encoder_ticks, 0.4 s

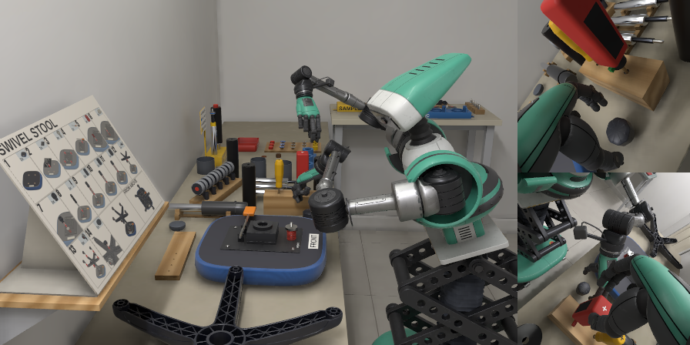R joints 131 74 -82 96 137 -107 -65, 440 -305 278, -1 -2 -100, -26 97 -2, 41, tips 15 19 125, 24 74 125, 6 75 126, -10 40 66, -22 39 60. L joints 96 1 -80 104 45 -89 67, 444 -188 83, -1 0 -100, -86 50 1, 72, tips 15 -3 124, 24 -90 125, 6 -90 125, -10 -40 67, -22 -39 60. Torso joints 94. Base. Camera 430 1556 777, 10 -94 -32, -99 -10 -2
3536,2887,1119,3140,3604,832,1304,41,15,19,125,24,74,125,6,75,126,-10,40,66,-22,39,60,3140,2062,1143,3233,2556,1037,2805,72,15,-3,124,24,-90,125,6,-90,125,-10,-40,67,-22,-39,60,94,0,0,2048

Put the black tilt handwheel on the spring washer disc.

3536,2888,1119,3140,3605,832,1304,40,15,19,125,24,74,125,6,75,126,-10,40,66,-21,39,60,3119,2071,1121,3232,2528,1063,2809,62,15,-8,124,24,-86,125,6,-85,125,-10,-39,66,-22,-39,60,94,0,0,2048
